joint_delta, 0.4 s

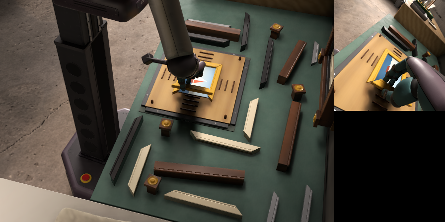R joints 49 58 13 110 21 45 -157, 323 -108 77, -1 5 -100, -13 99 5, 13, tips 15 32 124, 23 59 125, 6 60 125, -10 43 56, -22 41 51. Torso joints 852. Base. Camera 629 -1014 1043, -25 61 -75, 93 38 0

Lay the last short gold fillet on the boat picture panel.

R524559520475465462514487t503520493i498489496m500491496r500500500l501500501 B500500500
